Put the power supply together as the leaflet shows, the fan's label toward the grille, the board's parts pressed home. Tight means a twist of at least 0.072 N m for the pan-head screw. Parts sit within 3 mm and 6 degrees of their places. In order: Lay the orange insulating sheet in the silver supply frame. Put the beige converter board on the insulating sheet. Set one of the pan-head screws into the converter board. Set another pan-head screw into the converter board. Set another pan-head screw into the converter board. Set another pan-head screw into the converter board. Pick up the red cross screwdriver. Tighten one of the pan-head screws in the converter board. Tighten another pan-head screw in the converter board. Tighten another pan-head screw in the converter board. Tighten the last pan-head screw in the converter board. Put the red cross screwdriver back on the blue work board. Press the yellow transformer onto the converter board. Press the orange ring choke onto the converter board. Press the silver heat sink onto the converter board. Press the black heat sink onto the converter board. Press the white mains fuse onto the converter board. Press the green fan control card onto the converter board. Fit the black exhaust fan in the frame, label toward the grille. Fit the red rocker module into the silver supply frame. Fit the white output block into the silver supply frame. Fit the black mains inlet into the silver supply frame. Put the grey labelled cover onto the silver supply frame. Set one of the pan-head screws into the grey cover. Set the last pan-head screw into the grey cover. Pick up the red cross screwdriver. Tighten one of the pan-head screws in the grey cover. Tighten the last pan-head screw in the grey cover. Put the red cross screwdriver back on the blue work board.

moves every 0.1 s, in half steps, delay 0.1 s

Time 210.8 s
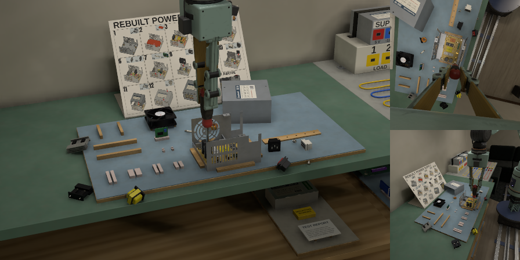C528 R507653581500600501535501406030e621539568

R498490501502486499500
R500496500500476500500
R501500502500474500500
R501498502500474500500
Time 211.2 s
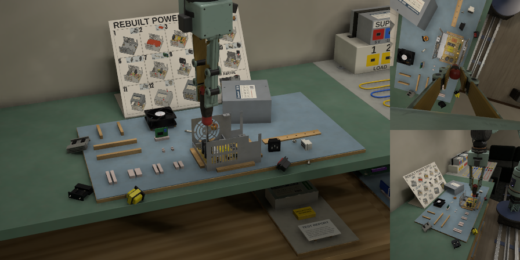C528 R507652581499600501549501413030e622539568

R498498501500474500500
R500500500500474500500
R500500500500474500500
R500498500500472500500
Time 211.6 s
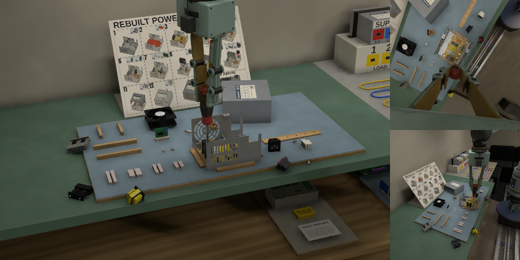C528 R507652581499600501565502424030e622539568

R499498503500454500500
R499500503500434500500
R499500503500424500500
R500500500500422500500
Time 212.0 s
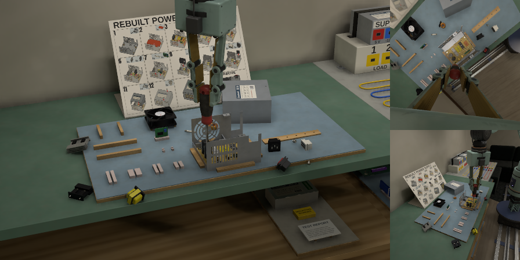C528 R507652582499600501592501461030e622539568

R498498501500422500500
R498500501500422500500
R498500501500422500500
R498500501500422500500
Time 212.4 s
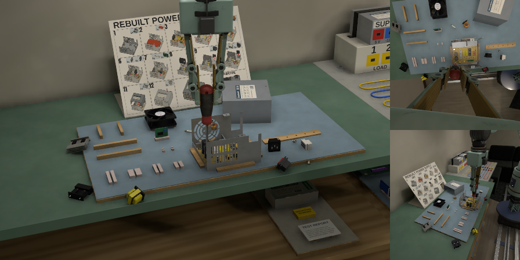C528 R507652582498600500598502520030e622539569

R497498499500422500500
R497500499500422500500
R497500499500420500500
R498500501500420500500
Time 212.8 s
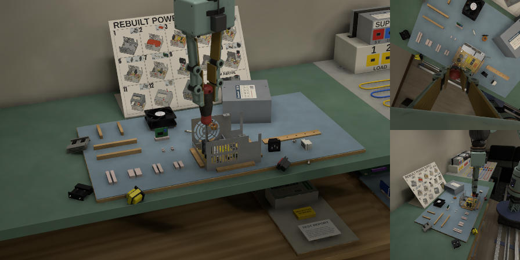C528 R506652582499600499569502573030e621540569

R500500500500422500500
R499500498500422500500
R497500499500422500500
R497500499500422500500
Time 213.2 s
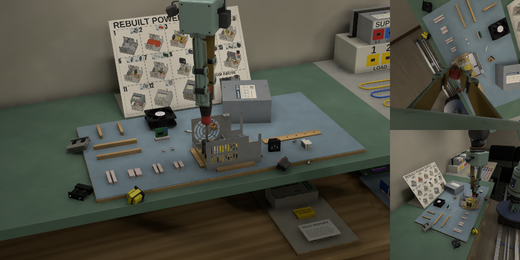C528 R506652582499600498515502599030e620541569

R499500498500420500500
R501500497500420500500
R501500497500420500500
R499500498500418500500
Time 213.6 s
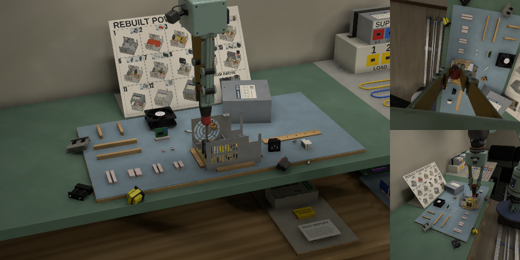C528 R506652581500600498455502589030e620542569

R499500498500418500500
R501500497500418500500
R501498497500420500500
R501498497500418500500
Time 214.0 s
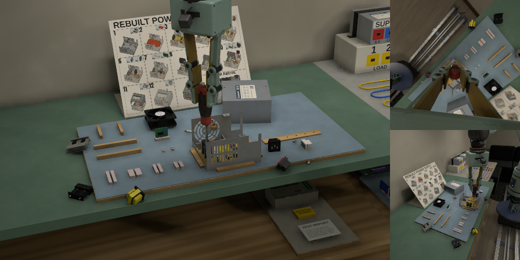C528 R506652581501600499411502546030e619542569

R502500499500418500500
R502500499500418500500
R502498499500420500500
R502502499500432500500
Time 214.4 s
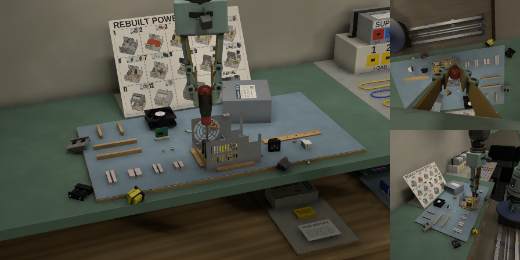C528 R506652580502600500401502485030e619542568

R502510499500464500500
R502514499
R500510500500500500500
hold
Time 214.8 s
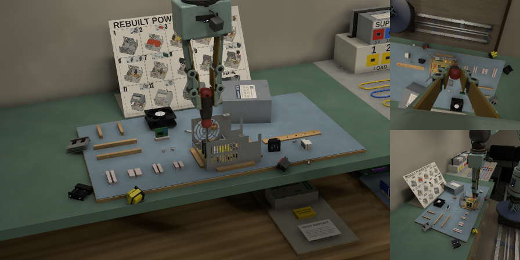C528 R506653580502600500405502469030e619542568

R500504500500500500500
hold
hold
R498504501500536500500
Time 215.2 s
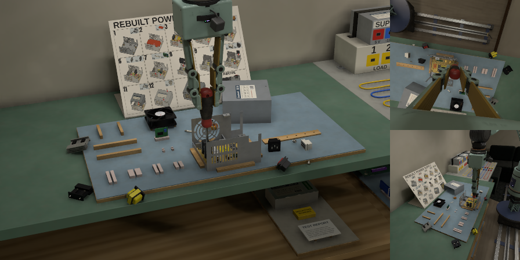C528 R506653580501600500405501469030e619542568

R497504502500572500500
R497504502500582500500
R498504501500582500500
R498504501501582502500
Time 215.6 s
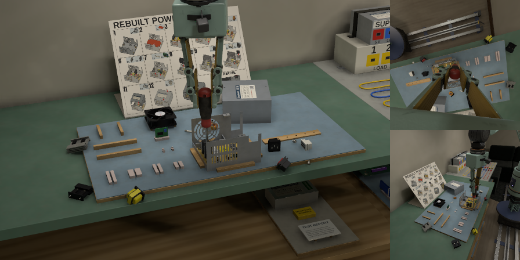C528 R506653581502600499403502525030e619543568

R499504503500582500500
R498504504500582500500
R499504503500582500500
R498504501501580502500
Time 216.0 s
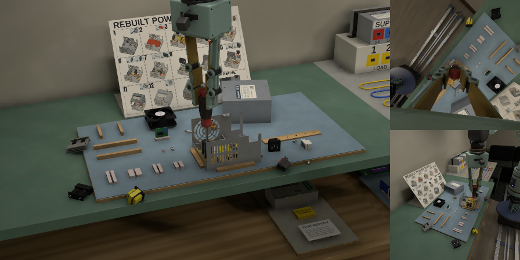C528 R506653581501600498436502577030e619543569

R499504503501580502500
R499504503501580502500
R499504503501582502500
R499504503501582502500
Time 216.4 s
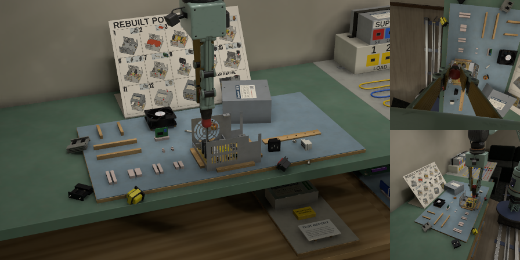C528 R506653581500600498491502600030e620542569

R499504503501582502500
R499504503501580502500
R499504503501580502500
R501504502501580502500
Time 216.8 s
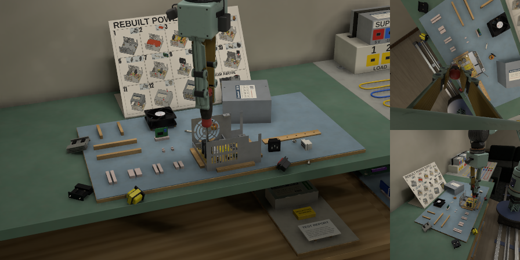C528 R506653582500600498549502587030e620541569

R501504502501582502500
R501504502501582502500
R501504502501580502500
R500504500501580502500
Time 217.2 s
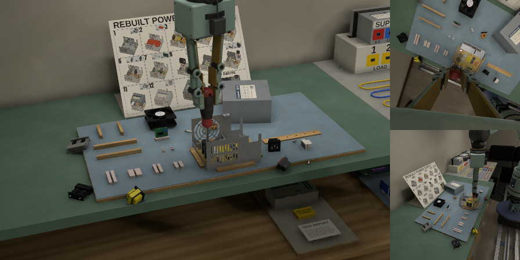C528 R507653582499600499590502543030e621539569

R500504500502582499500
R500504500502582499500
R501504502501580502500
R503504501501580502500
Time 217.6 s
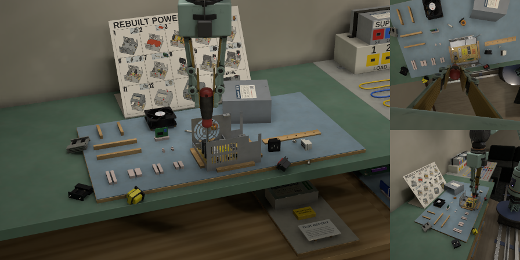C528 R507653581499600500598501483030e621539569

R500504500502580499500
R499504498502580499500
R499504498503580501500
R502504499503580501500
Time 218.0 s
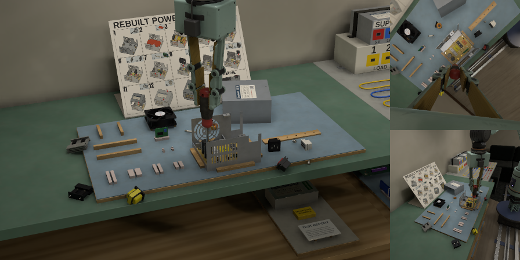C528 R507653581499600501571501429030e621539568

R499504498502580499500
R500502500500568500500
R500494500500538500500
R501488502501498502500
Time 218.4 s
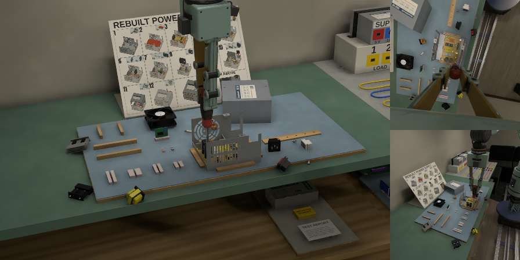C528 R507653581500600501531501405030e621540568

R499488503502456499500
R501494502502430499500
R498500501500422500500
R499500503500422500500
